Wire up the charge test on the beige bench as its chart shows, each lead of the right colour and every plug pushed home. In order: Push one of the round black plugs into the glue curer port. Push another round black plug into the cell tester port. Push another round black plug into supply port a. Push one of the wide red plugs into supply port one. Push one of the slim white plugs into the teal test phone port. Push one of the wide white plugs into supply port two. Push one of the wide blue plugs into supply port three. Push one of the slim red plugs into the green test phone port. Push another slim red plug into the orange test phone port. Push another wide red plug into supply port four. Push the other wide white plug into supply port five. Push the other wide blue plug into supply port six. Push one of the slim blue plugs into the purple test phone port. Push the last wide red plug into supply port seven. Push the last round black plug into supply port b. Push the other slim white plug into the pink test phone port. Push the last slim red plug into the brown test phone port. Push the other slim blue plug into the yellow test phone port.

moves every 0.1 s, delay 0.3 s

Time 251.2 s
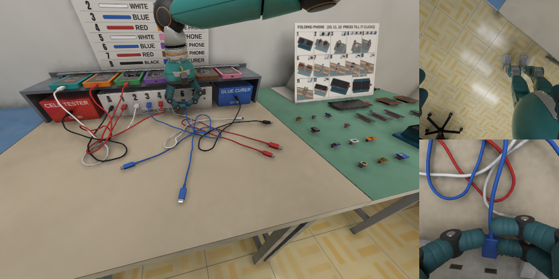C539 R481554362505600506406507467006t500488630i512509630m488514631e548483334 L399441213500600500570500571126t500575645i512426647m488426647e433402149 E454539

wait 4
R499500503500500498500
R497500505501501497500
R496500505501501497500
R497500505501500497500
hold
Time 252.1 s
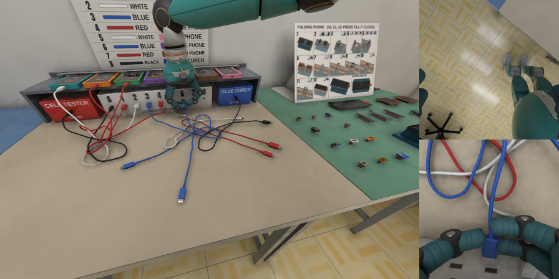C539 R481555363507600506406508467006t500488630i512509630m488514631e547483334 L399441213500600500570500571126t500575645i512426647m488426647e433402149 E454539

R498500501
hold
Rt500513492m500487494
Rt500515490i500490494m500486492
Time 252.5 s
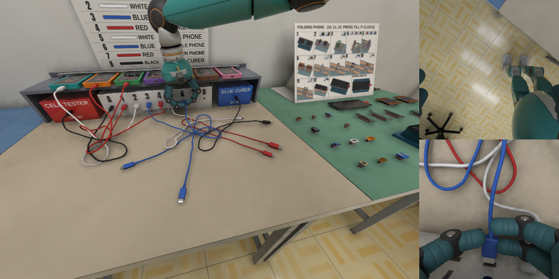C539 R480554365510599508406512467006t500488630i512509630m488513631e543483333 L399441213500600500570500571126t500575645i512426647m488426647e433402149 E454539

Rt500516489i500489493m500484492
R500501500t500517488i500488493m500484491
hold
R499501501t500515490i500490494m500485492
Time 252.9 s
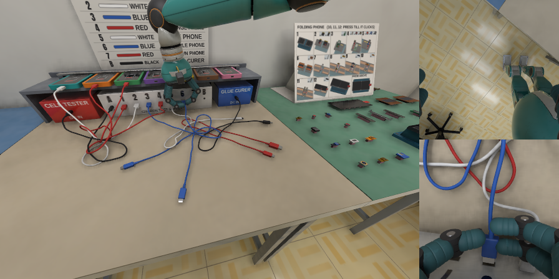C539 R479554365510599508406512467006t500488630i512509630m488513631e543483333 L399441213500600500570500571126t500575645i512426647m488426647e433402149 E454539

R499501503500500499500t500512492i500492495m500488494
R499501504t500513491m500487493
R499502504t500515490i500490494m500486492
R498502505t500516489i500489493m500484492
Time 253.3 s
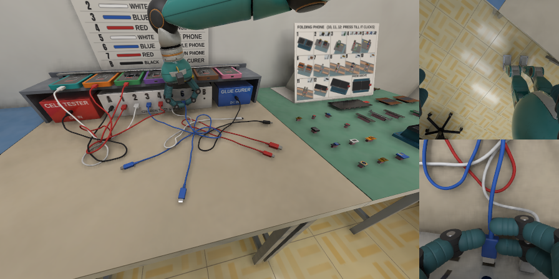C539 R479555365510599508406512467006t500488630i512509630m488513631e543483333 L399441213500600500570500571126t500575645i512426647m488426647e433402149 E454539

R498501507t500517488m500484491
R498500508500501500500
R497500510
R498502510
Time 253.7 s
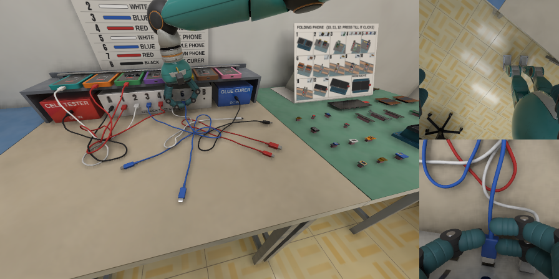C539 R479555365510599507407512466006t500488630i512509630m488513631e541483333 L399441213500600500570500571126t500575645i512426647m488426647e433402149 E454539

R498501510
R498501512
R498501513
R498501513
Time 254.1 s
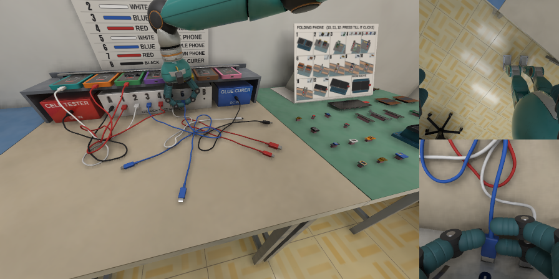C539 R479555367510599507407512466006t500488630i512509630m488513631e540483333 L399441213500600500570500571126t500575645i512426647m488426647e433402149 E454539

hold
hold
hold
hold
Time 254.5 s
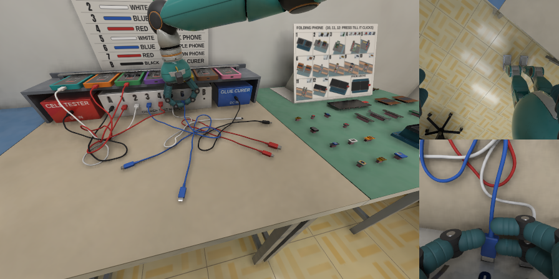C539 R478555367510599506407512466006t500488630i512509630m488513631e539484333 L399441213500600500570500571126t500575645i512426647m488426647e433402149 E454539

hold
hold
hold
R501499501500500500500
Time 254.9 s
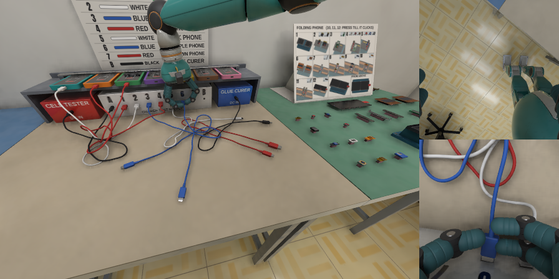C539 R478555367510599506407512467006t500488630i512510630m488513631e539484333 L399441213500600500570500571126t500575645i512426647m488426647e433402149 E454539

R503499487499500500500
R503500485t500516489m500485491
Rm500484491
R501500493t500517488i500488492
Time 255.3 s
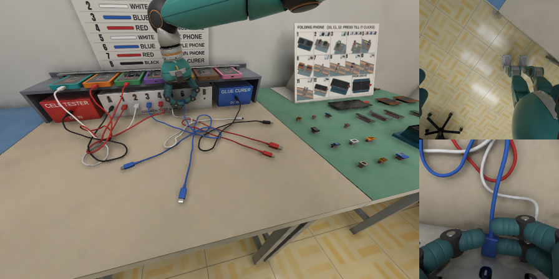C540 R479554367510599508406512467006t500488630i512509630m488513632e540483333 L399441213500600500570500571126t500575645i512426647m488426647e433402148 E454539

Rt500514491i500491494m500486493
R500501501t500512492i500492495m500487494
R500501501500500499500
R500500500501500497500
